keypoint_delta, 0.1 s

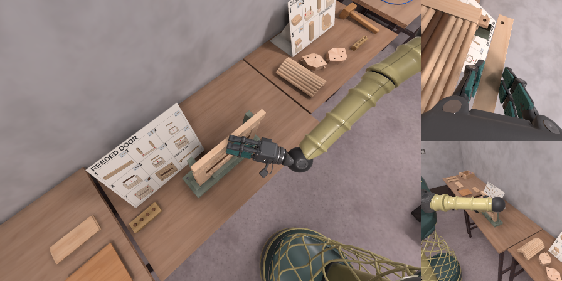R 58 659 258, -97 0 24, 0 -100 0, 40. Base. Camera 952, -3 92 39, 100 3 0

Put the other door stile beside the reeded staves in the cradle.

R499501499499460500499539500 B500500500
